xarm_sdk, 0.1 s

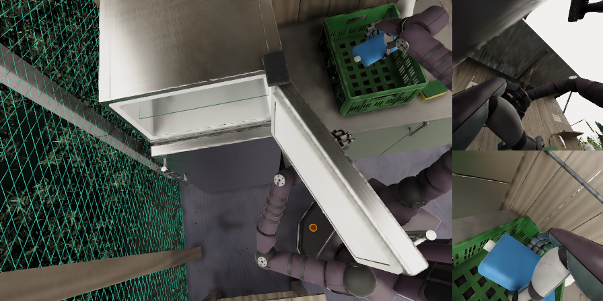R 472 -554 1133, -2 1 -100, 90 -43 -2, 84, tips 16 -6 140, 21 92 140, 4 94 141, -12 95 136, -28 90 121. L 357 -174 1092, -48 -88 2, -13 5 -99, 68, tips 15 0 139, 21 -84 140, 3 -83 140, -13 -84 136, -27 -87 121. Camera 391 266 2145, 29 -14 -95, -78 -60 -15
right.set_servo_cartesian([472.5, -553.9, 1132.8, -178.9, 0.1, 64.3])
right.set_gripper_position(625)
right.move_thumb(16.1, -6.0, 140.3)
right.move_index(21.2, 92.3, 140.5)
right.move_middle(4.3, 93.6, 140.5)
right.move_ring(-12.4, 94.8, 136.0)
right.move_little(-27.7, 89.7, 120.7)
left.set_servo_cartesian([356.7, -173.7, 1092.4, -88.8, -7.7, 151.4])
left.set_gripper_position(507)
left.move_thumb(14.8, -0.4, 139.3)
left.move_index(20.5, -83.6, 140.5)
left.move_middle(3.5, -83.2, 140.5)
left.move_ring(-12.8, -84.1, 136.2)
left.move_little(-27.5, -86.6, 121.0)

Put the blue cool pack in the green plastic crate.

right.set_servo_cartesian([481.8, -573.0, 1119.4, -180.4, 0.0, 62.0])
right.set_gripper_position(515)
right.move_thumb(13.1, 36.0, 137.3)
right.move_index(20.6, 68.4, 137.6)
right.move_middle(4.7, 79.5, 138.5)
right.move_ring(-12.6, 88.5, 135.8)
right.move_little(-27.6, 89.3, 121.4)
left.set_servo_cartesian([356.5, -173.4, 1092.5, -88.8, -7.7, 151.3])
left.set_gripper_position(512)
left.move_thumb(14.9, -0.3, 139.3)
left.move_index(20.5, -83.8, 140.5)
left.move_middle(3.5, -83.3, 140.5)
left.move_ring(-12.5, -83.7, 136.4)
left.move_little(-27.5, -86.1, 121.0)
